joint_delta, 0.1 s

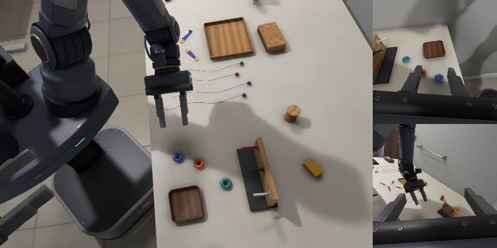R joints -15 17 -14 119 77 74 22, 377 -1 343, 1 100 -7, 91 2 41, 110. L joints 3 23 -51 135 84 63 6, 368 265 128, 64 -55 -53, -71 -69 -14, 48. Torso joints 508. Camera 650 107 711, -38 27 -88, 71 70 -10

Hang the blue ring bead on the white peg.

R500500500500499501500500 L477606539415455475556500
